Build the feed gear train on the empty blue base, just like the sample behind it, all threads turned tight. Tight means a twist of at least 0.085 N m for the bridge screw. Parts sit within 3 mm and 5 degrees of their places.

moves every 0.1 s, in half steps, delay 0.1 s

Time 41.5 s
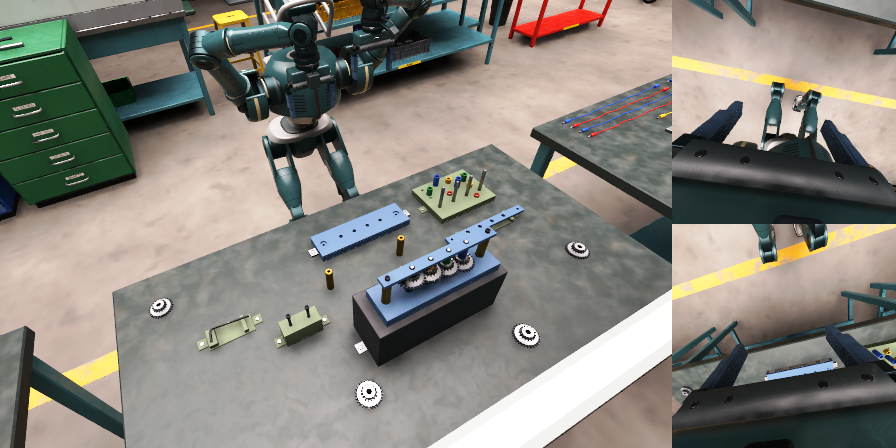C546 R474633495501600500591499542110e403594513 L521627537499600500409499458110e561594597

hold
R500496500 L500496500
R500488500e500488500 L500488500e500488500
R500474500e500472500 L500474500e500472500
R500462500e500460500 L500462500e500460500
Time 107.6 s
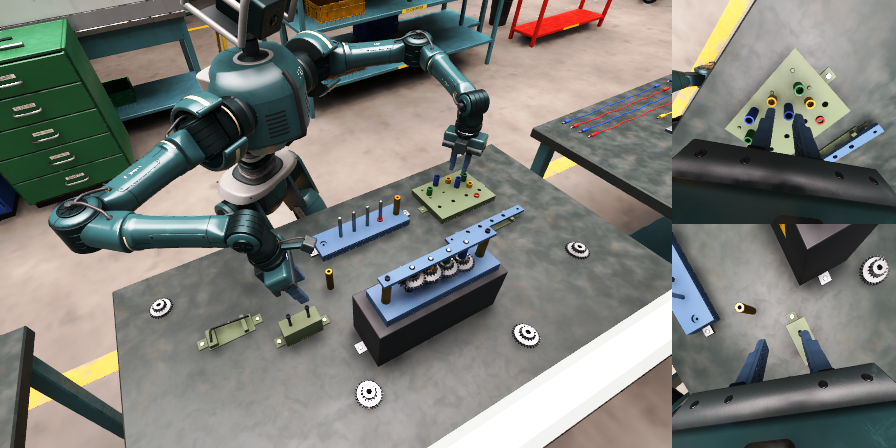C546 R472665361534594507521500402046e379612364 L586676472500600500587500451026e554612539

L518522510
L506514502
L500508500
hold
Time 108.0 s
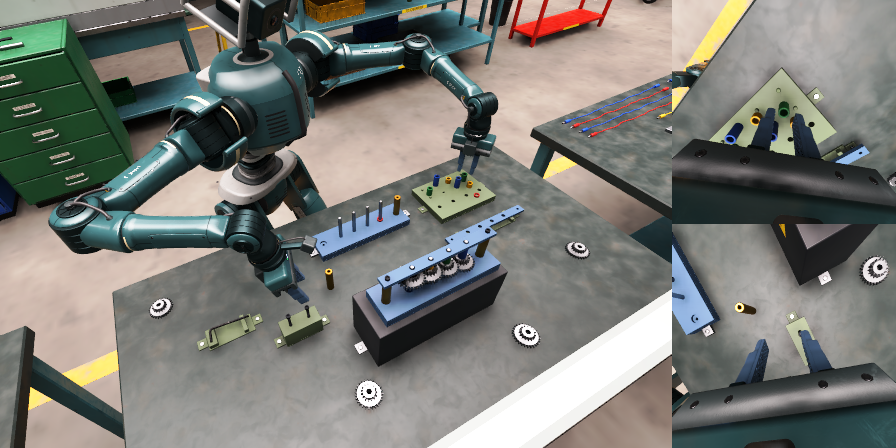C546 R472665361534594507521500402046e379612364 L590680474500600500588500453026e554613539

hold
hold
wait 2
L500508500
L502518501
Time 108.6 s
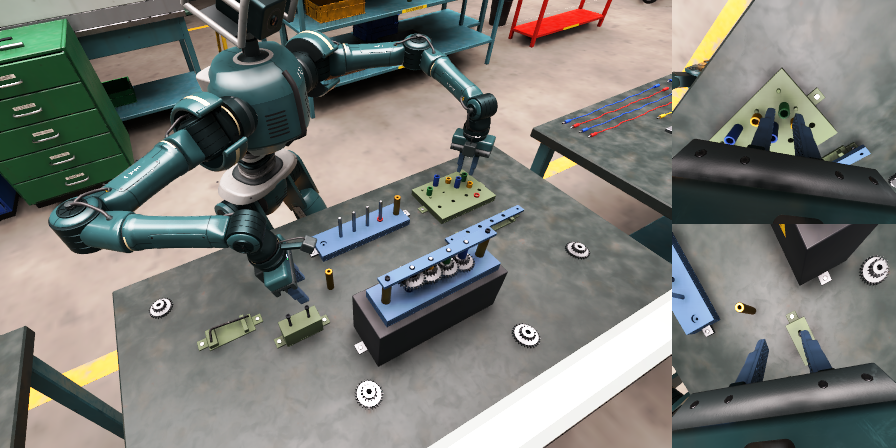C546 R472665361534594507521500402046e379612364 L590680474500600500588500453026e554613539

L501528503
L500528500
L500520500
L500510500
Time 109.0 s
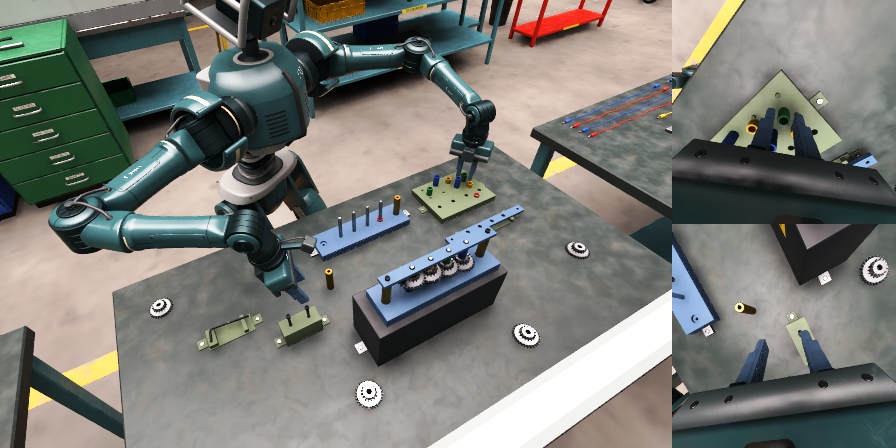C546 R472665361534594507521500402046e379612364 L590686474500600500588500453026e554615539

L500504500
hold
hold
L500500500500500500474
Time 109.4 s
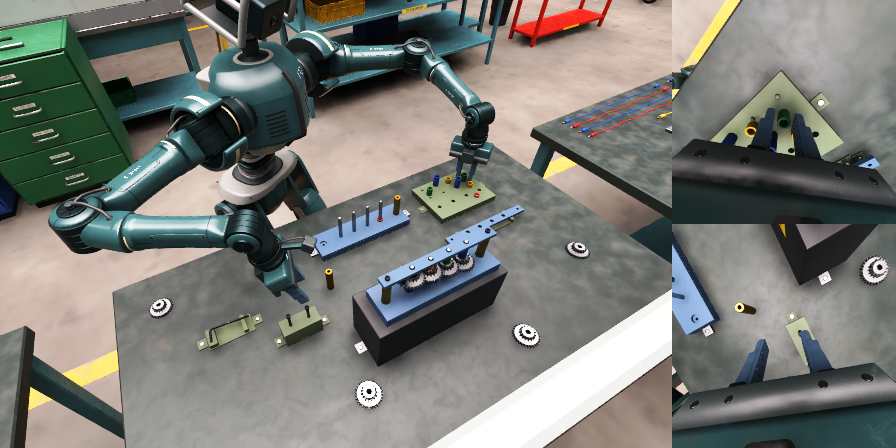C546 R472665361534594507521500402046e379612364 L590686474500600500588500453026e554616539

hold
hold
hold
hold
hold
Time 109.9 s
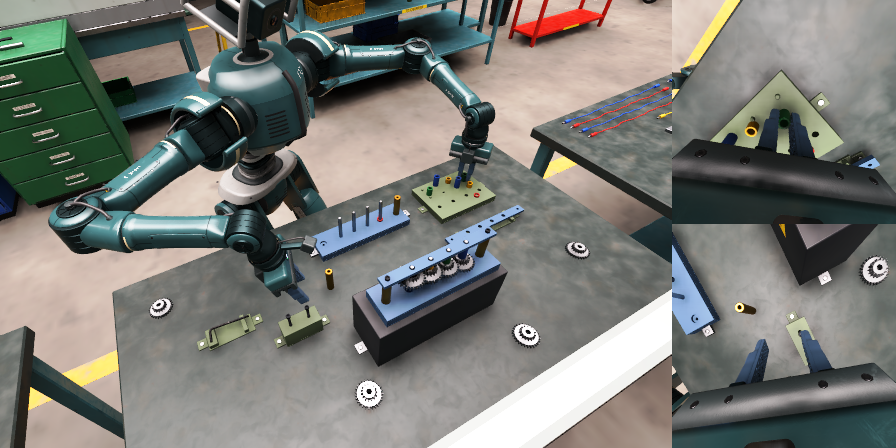C546 R472665361534594507521500402046e379612364 L590686474500600500588500453015e554616539

L500472500
L495444496
L472426483500504500500
L447428470500510500500
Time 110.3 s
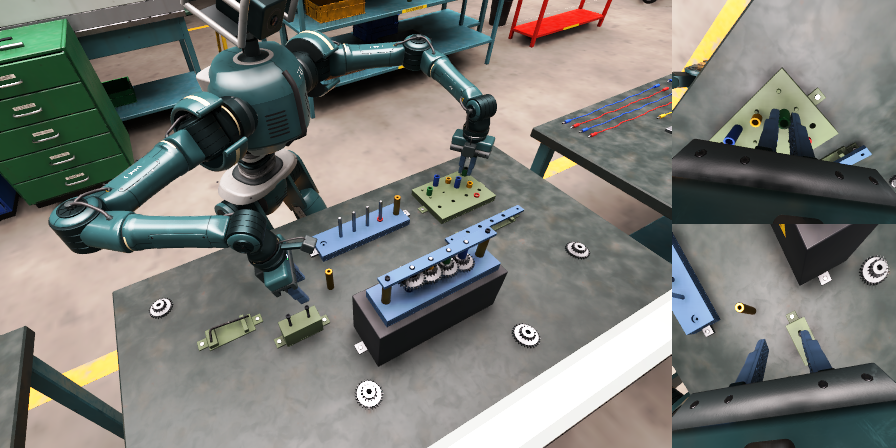C546 R472665361534594507521500402046e379612364 L588677473500600500588500452015e554612540

L427436460500514500500e501466492
L419450453500514500500e500470485
L412464448500516500500e502478475
L408478447500520500500e502484463
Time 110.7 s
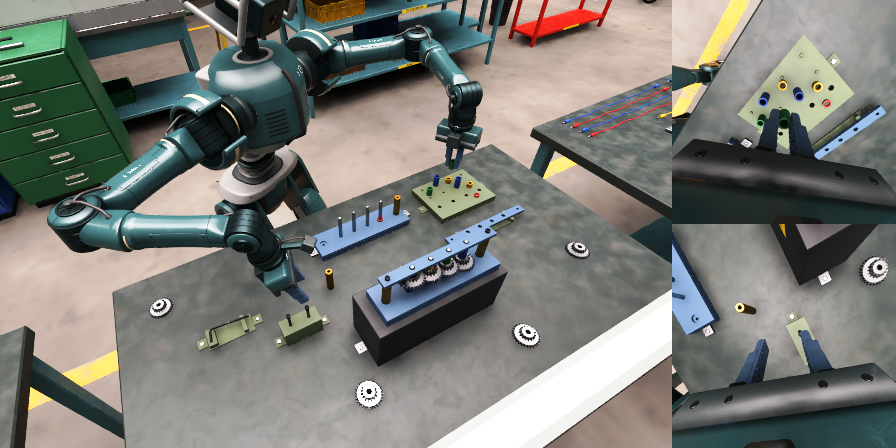C546 R472665361534594507521500402046e379612364 L571666463501600500582499443015e555606537

L404486446502522501500
L404492446499520502500
L404492446499518502500
L406494447499518502500
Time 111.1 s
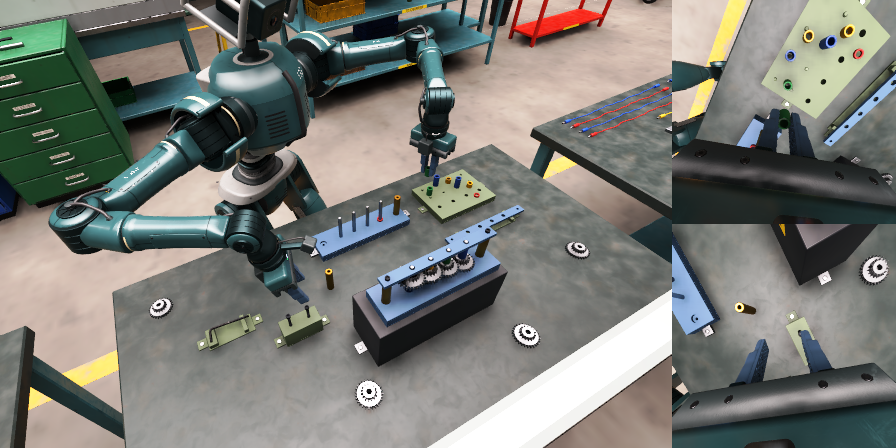C546 R472665361534594507521500402046e379613364 L550663452500600500573500432015e555604527

L405494444500520500500
L405494444500520500500
L404494446500518500500
L404494446499518502500
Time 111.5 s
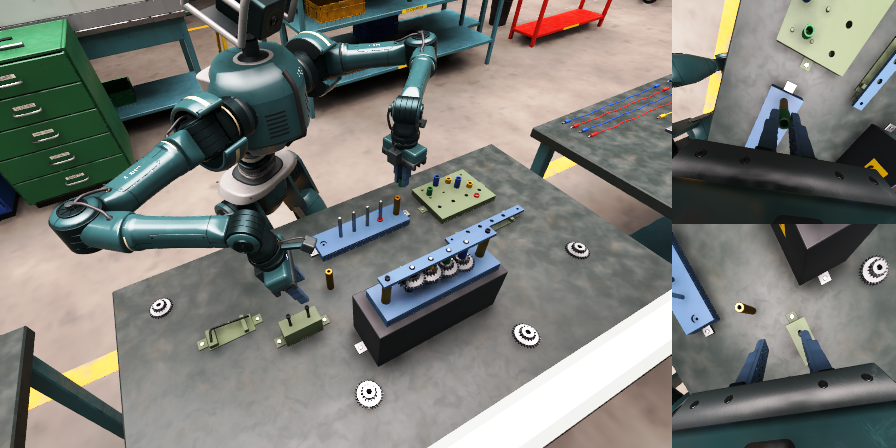C546 R472665361534594507521500402046e379613364 L530662440500600501563500422015e552603511

L405494444497520501500
L406496445498520499500e468488418
L410498448500518500500
L419502453500516500500
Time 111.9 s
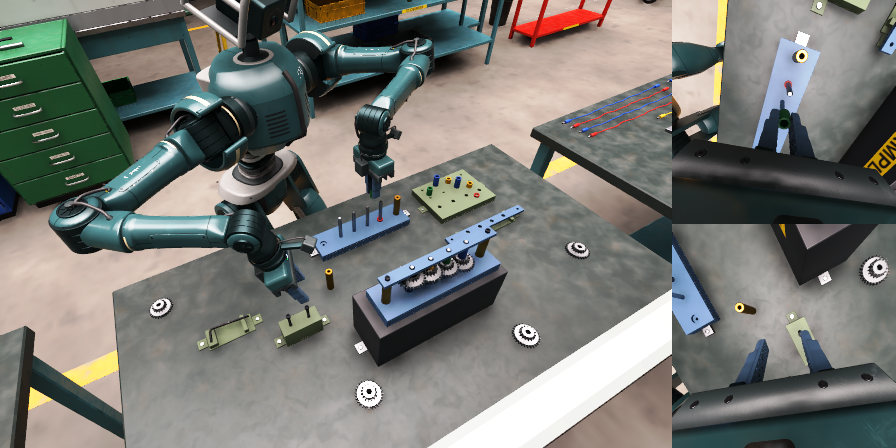C546 R472665361534594507521500402046e379612364 L510661429501600500551500414015e546601494

L443510467499512502500
L468516481
L488516492
L494512498
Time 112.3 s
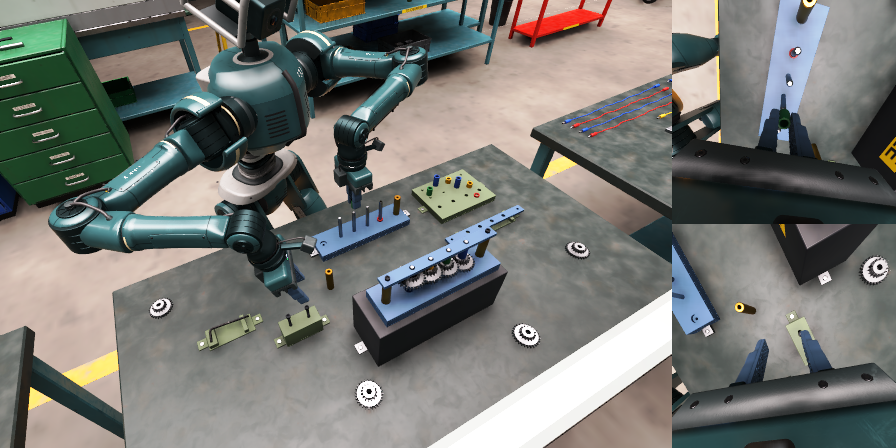C546 R472665361534594507521500402046e379612364 L502663424500600500546500411015e542603487

hold
hold
hold
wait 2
L502506501
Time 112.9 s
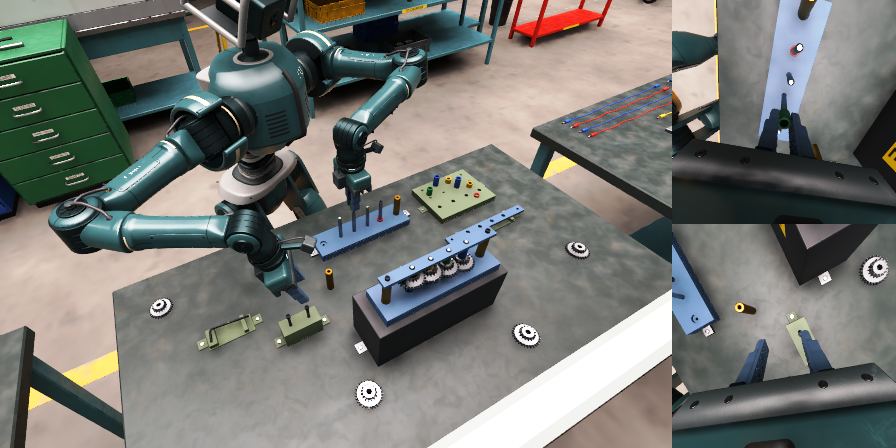C546 R472665361534594507521500402046e379612364 L501665424500600500546500411015e542603487

L502512501
L502514501
L500510500
L500512500
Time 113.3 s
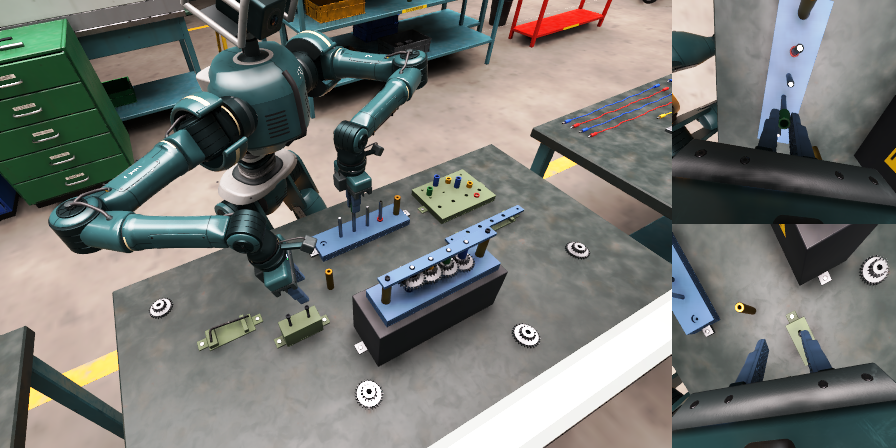C546 R472665361534594507521500402046e379612364 L502667424500600500546500411015e542605487

L500516500
L500528500500502500500
L500542500
L500554500
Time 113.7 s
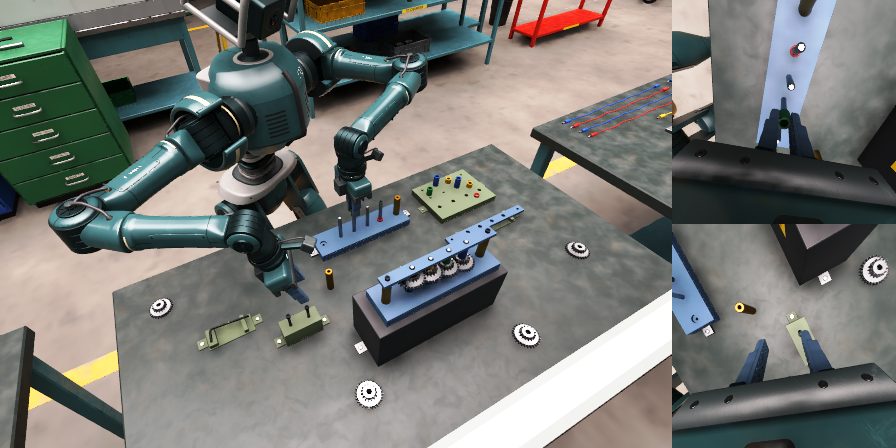C546 R472665361534594507521500402046e379612364 L502673424500600500546500411015e542608486

L500560500
L498556499
L498544499
L500528500
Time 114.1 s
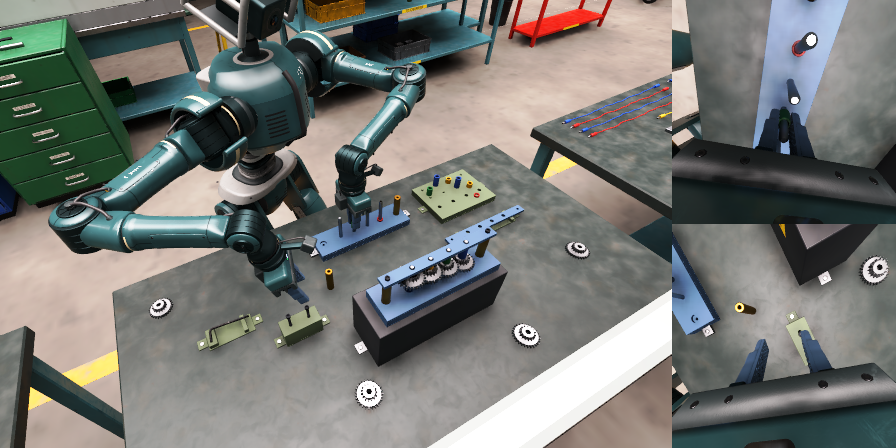C546 R472665361534594507521500402046e379612364 L502684424500600500546500411015e542614485

L499516502
L500506500
L500502500
hold
hold
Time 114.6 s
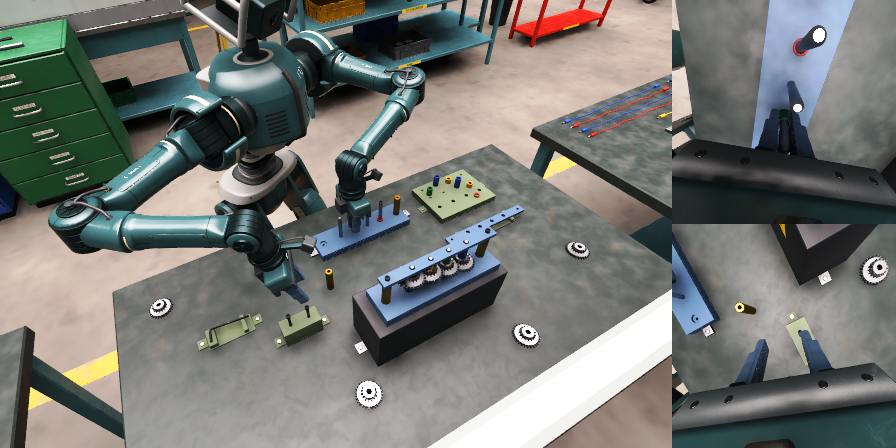C546 R472665361534594507521500402046e379612364 L502686424500600500546500411015e542615485

L500502500500500500510
hold
hold
hold
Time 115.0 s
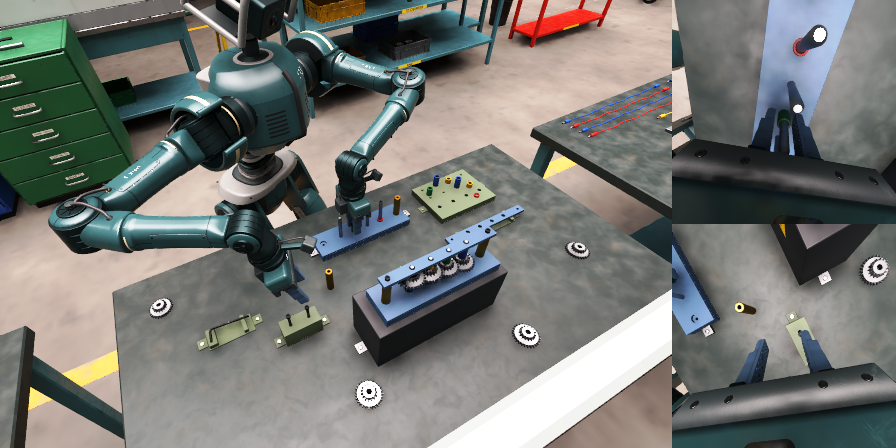C546 R472665361534594507521500402046e379612364 L502686424500600500546500411025e542615485

L500486500
L500460500
L504432501
L506408502
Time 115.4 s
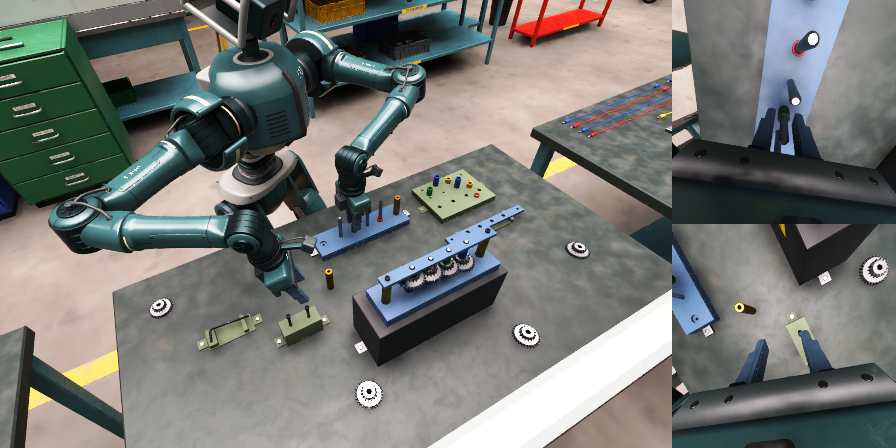C546 R472665361534594507521500402046e379612364 L502679424500600500546500411025e542611486

L525414512500498500500
L560440528
L588470541
L597486546502498501500
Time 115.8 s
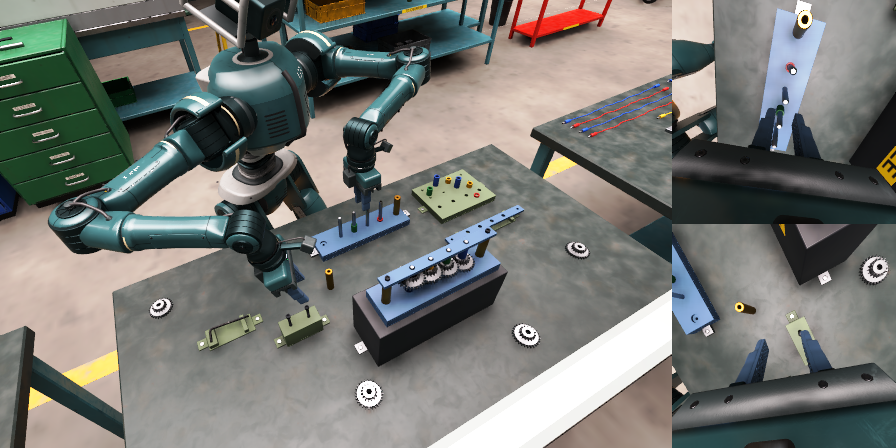C546 R472665361534594507521500402046e379612364 L513665429500600499546500411025e547604496

L599496546502496501500
L597504544
L599508546500498500500
L599510546500496500500
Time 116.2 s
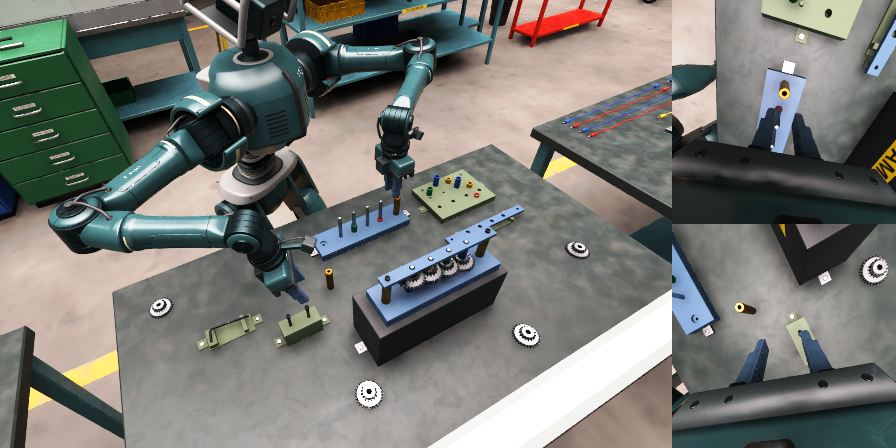C546 R472665361534594507521500402046e379612364 L534665439500600500548500412025e553605511

L597510546
L597510544501498498500
L599510545501498498500e505500550
L597510546502496501500
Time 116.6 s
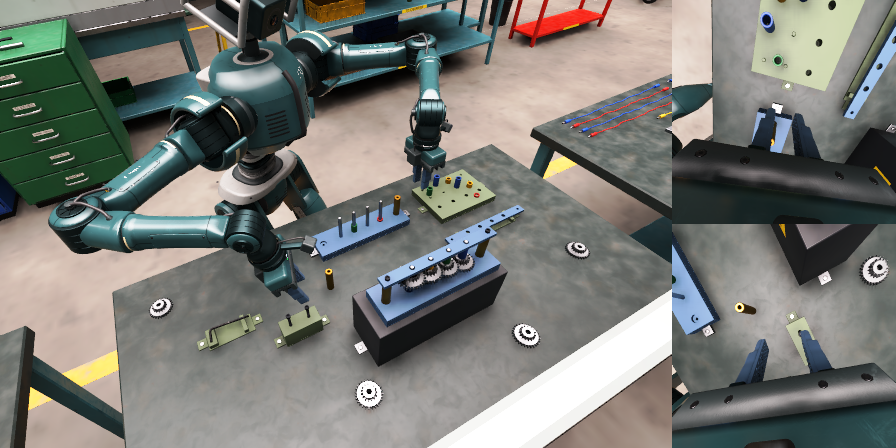C546 R472665361534594507521500402046e379612364 L554667448500600500550500413025e555607524

L597508546
L597512544500498500500
L597518544501498498500
L593526543501496498500
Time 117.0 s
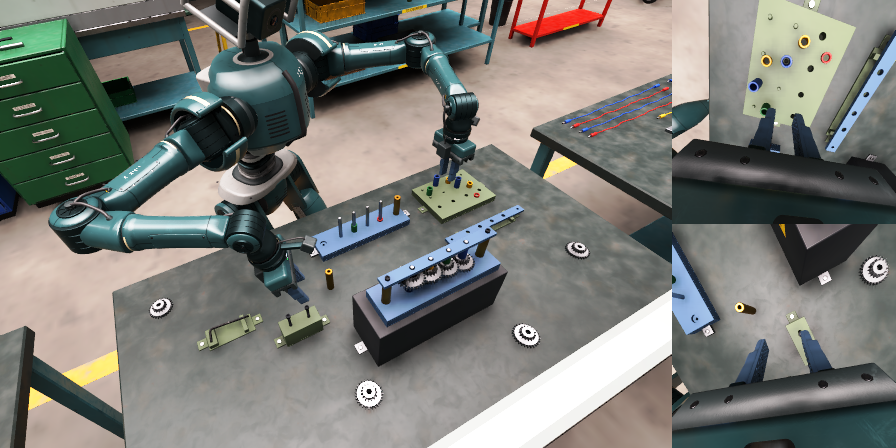C546 R472665361534594507521500402046e379612364 L575670458500600500552500414025e555609530

L586536540
L577544535500498500500
L557544527
L529538514
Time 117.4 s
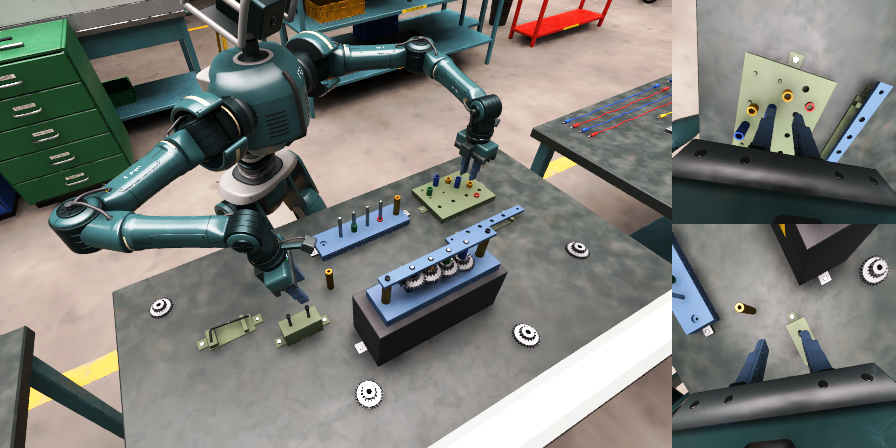C546 R472665361534594507521500402046e379612364 L591678466500600500553500415025e555613531

L509528505
L503516499
L500508500
hold
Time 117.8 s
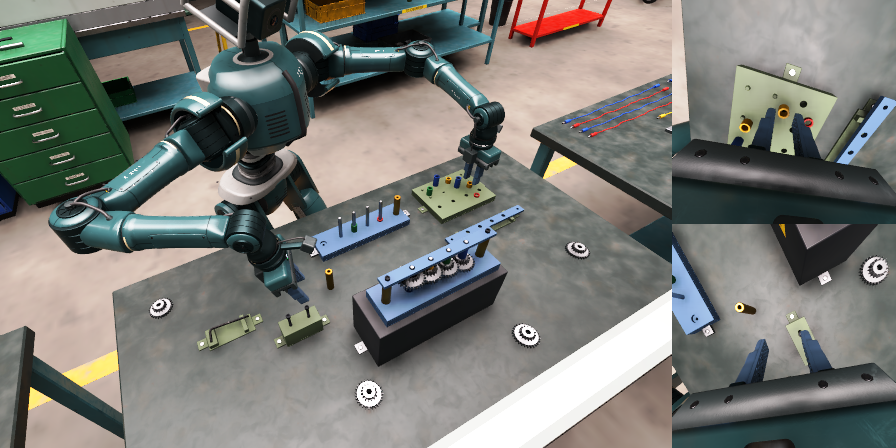C546 R472665361534594507521500402046e379612364 L593683466500600500553500415025e555615530

hold
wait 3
L500506500
L502514501
L500520500
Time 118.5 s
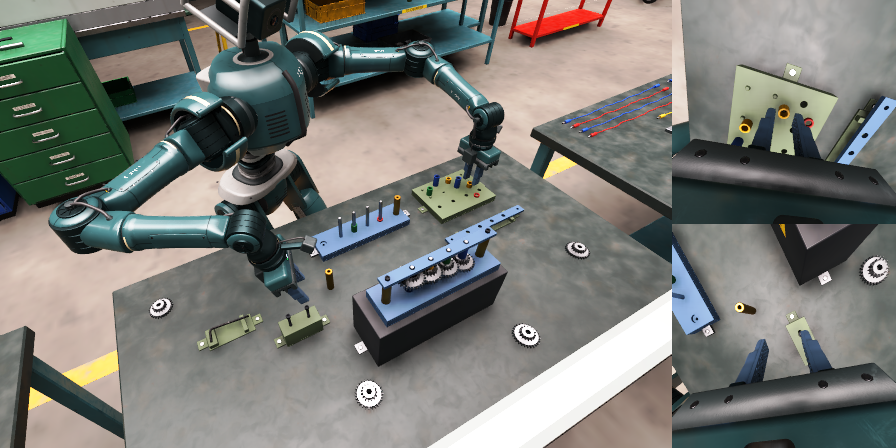C546 R472665361534594507521500402046e379612364 L593683466500600500553500415025e555616530

L501520498
L501514498
L500508500
hold
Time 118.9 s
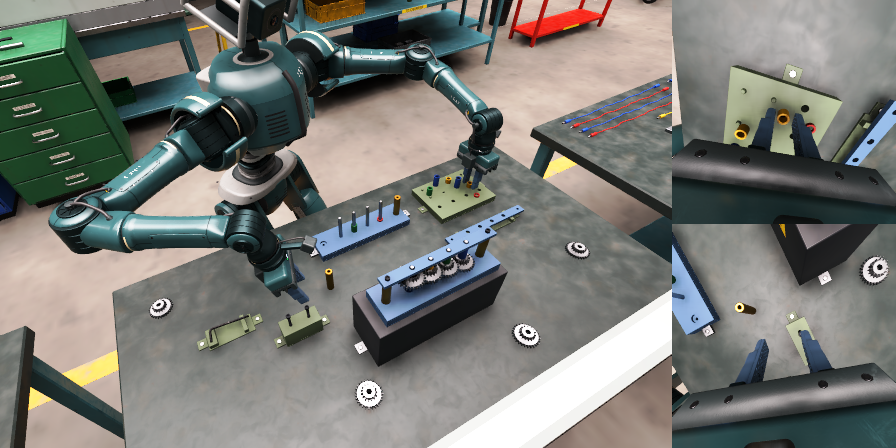C546 R472665361534594507521500402046e379612364 L593687466500600500553500415025e555617530

hold
L500500500500500500475
hold
hold
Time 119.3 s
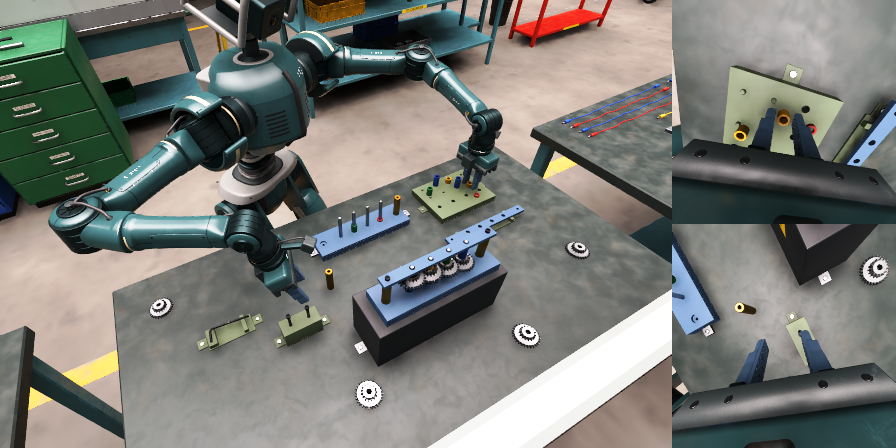C546 R472665361534594507521500402046e379612364 L593687466500600500553500415018e555617530

hold
hold
hold
L500474500
L494446498
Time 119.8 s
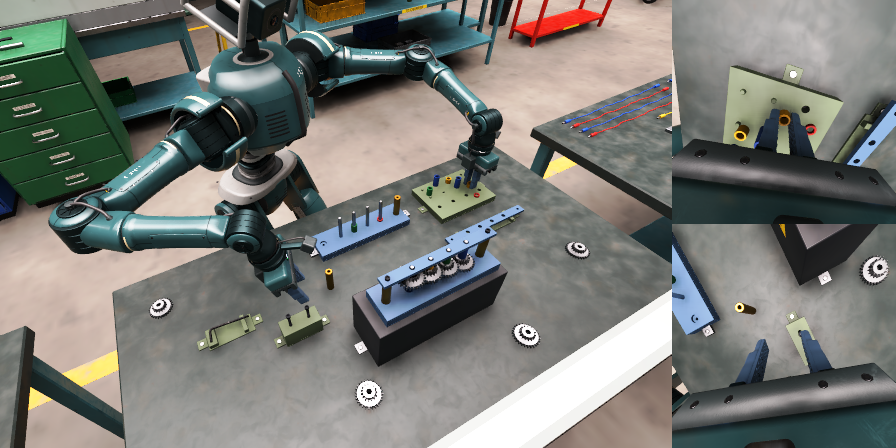C546 R472665361534594507521500402046e379612364 L593687466500600500553500415015e555617530

L473426487
L445424474
L427430466500502500500e499462502
L416442460e498462493
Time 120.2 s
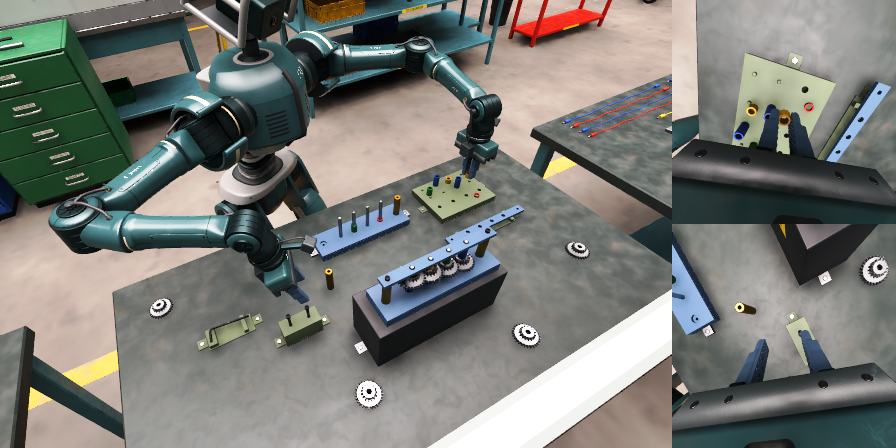C546 R472665361534594507521500402046e379612364 L585672463500600500553500415015e555609531

L408460458500504500500
L403476456
L401486455500504500500
L400494453
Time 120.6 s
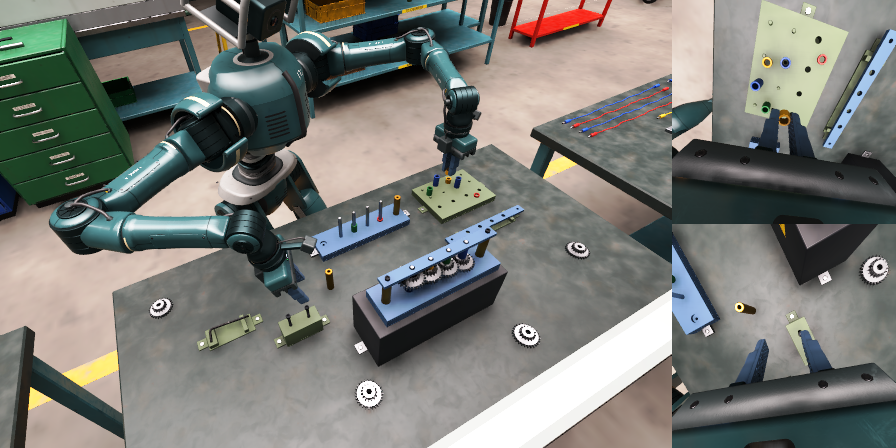C546 R472665361534594507521500402046e379613364 L565664454501600500551500414015e555605527

L400496453499504502500
L400496453
L400496453500502500500
L401496454500504500500
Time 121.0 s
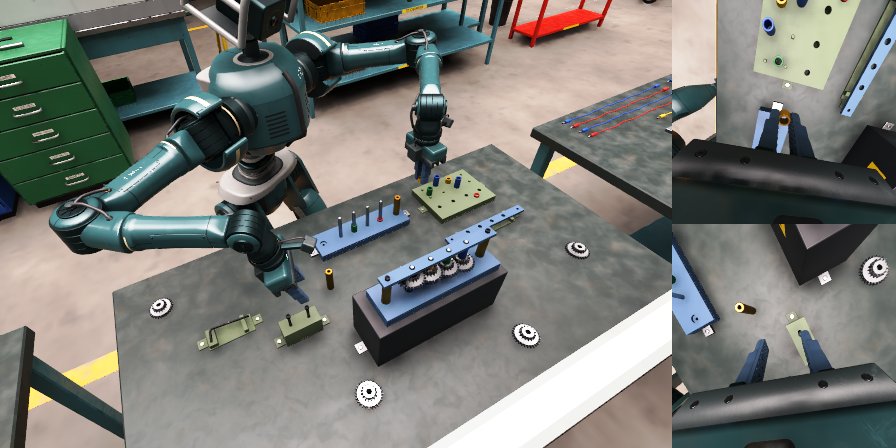C546 R472665361534594507521500402046e379613364 L544663444500600500549500413015e554604516

L400496453
L400496453
L405498457498502499500e476488431
L414500460498504499500
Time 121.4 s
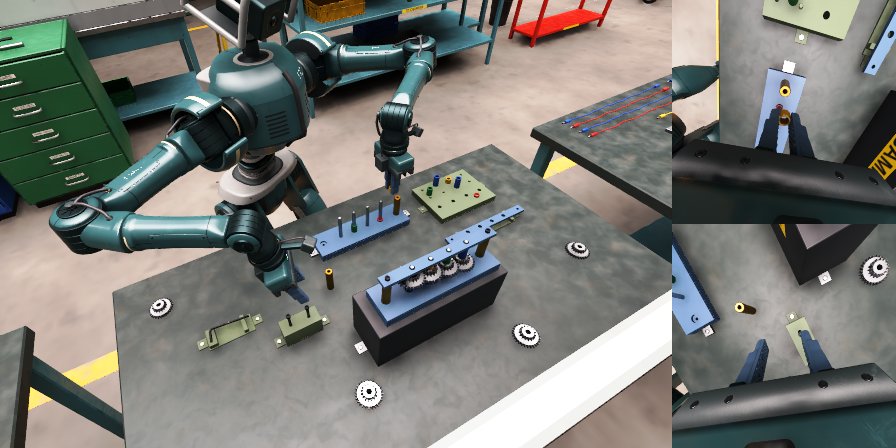C546 R472665361534594507521500402046e379613364 L525662435500600501548500412015e551603505

L440508472
L466516483
L487516494
L496510499
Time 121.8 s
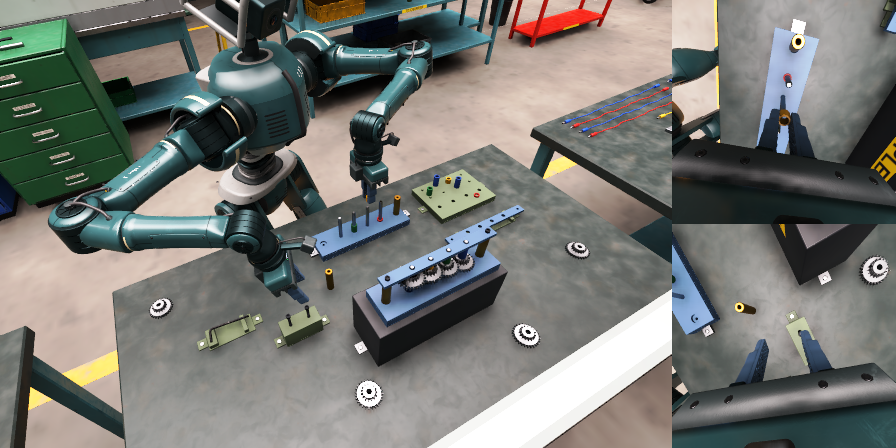C546 R472665361534594507521500402046e379612364 L511664429501600500546500411015e546603494

L500506500
L500502500
hold
hold
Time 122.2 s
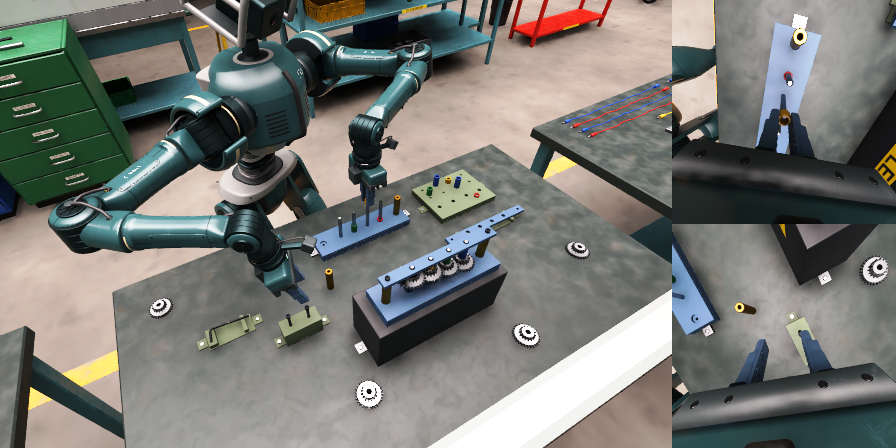C546 R472665361534594507521500402046e379612364 L511665429500600500546500411015e546603494

hold
L500506500
L499512502
L499514502
L500510500
L500510500
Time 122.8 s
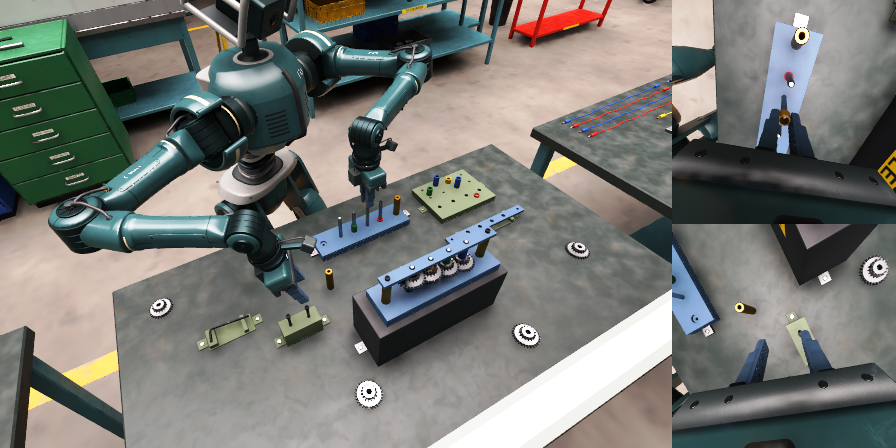C546 R472665361534594507521500402046e379612364 L511668429500600500546500411015e546605494

L500516500
L500528500
L500542500
L500554500
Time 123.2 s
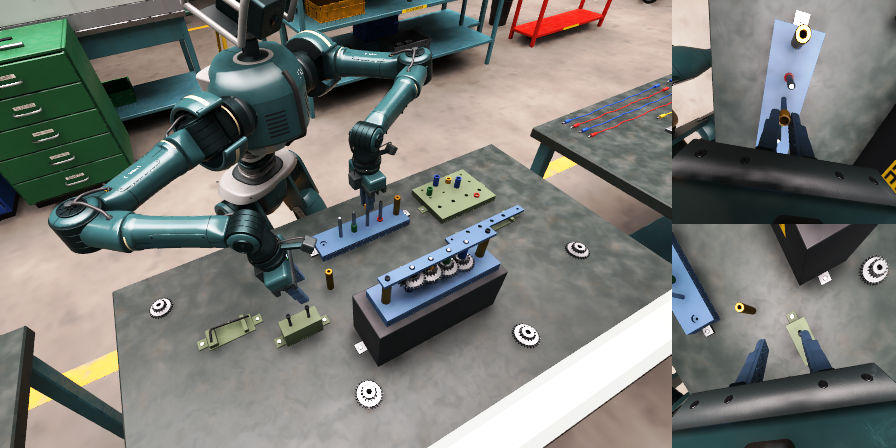C546 R472665361534594507521500402046e379612364 L511672429500600500546500411015e546608494

L498560499
L500554500
L499544502
L499530502
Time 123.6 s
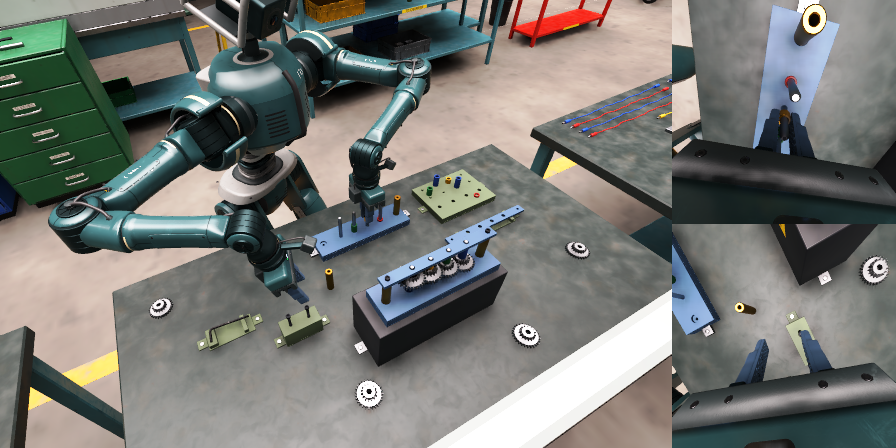C546 R472665361534594507521500402046e379612364 L511684429501600500546500411015e546614493

L500518500
hold
hold
L500502500500500500510
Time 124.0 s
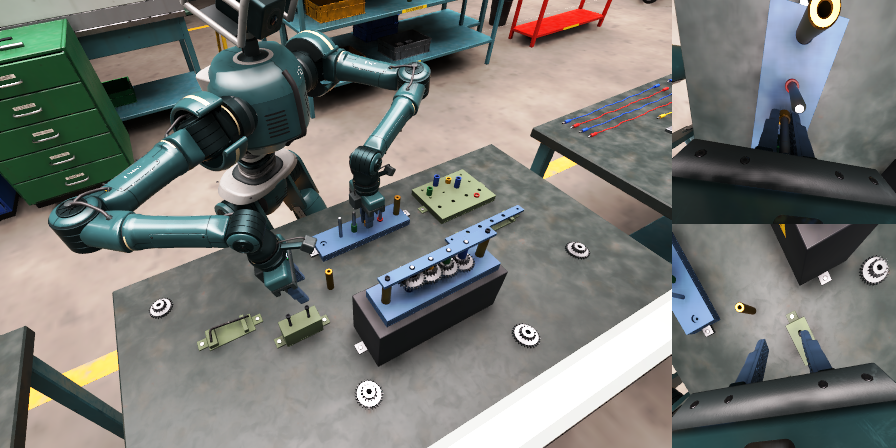C546 R472665361534594507521500402046e379612364 L511687429501600500546500411015e546615493

hold
hold
hold
L500484500
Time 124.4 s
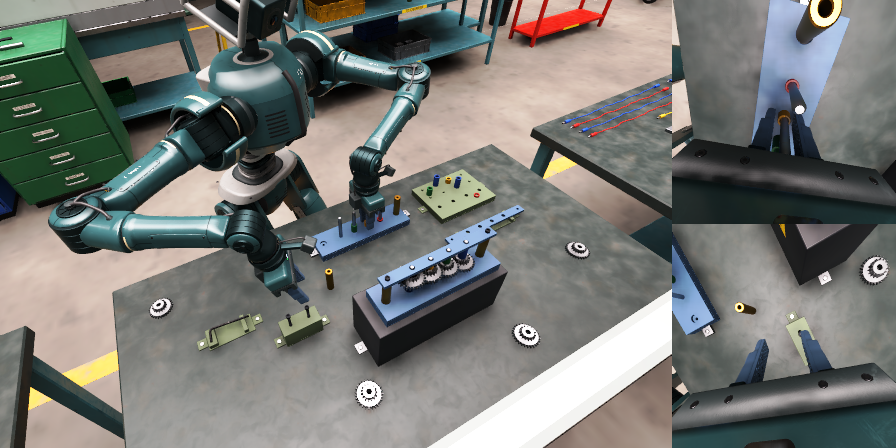C546 R472665361534594507521500402046e379612364 L511687429501600500546500411025e546615493

L500460500
L502430501
L504408501
L522412516
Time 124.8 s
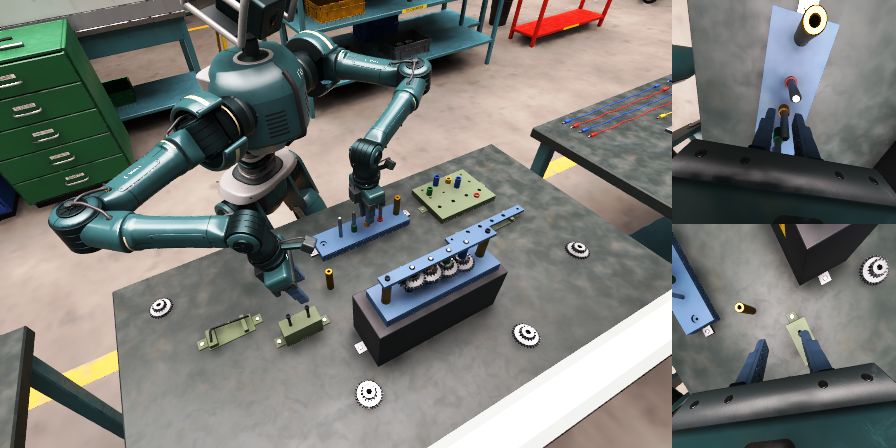C546 R472665361534594507521500402046e379612364 L511677429501600500546499411025e547608494

L553442538
L578472557
L587490564501500503500
L587502564
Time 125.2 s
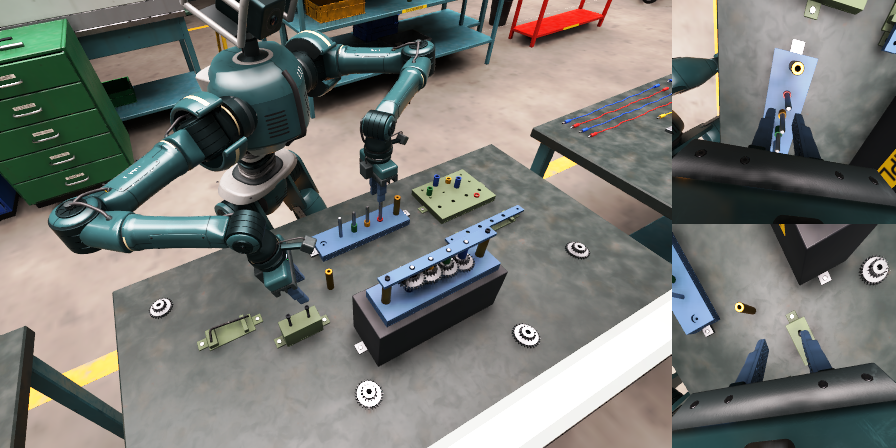C546 R472665361534594507521500402046e379612364 L521666436501600499546499411025e551604504

L587510564e517504585
L589516564e511500583
L589516564e506506573
L587516564
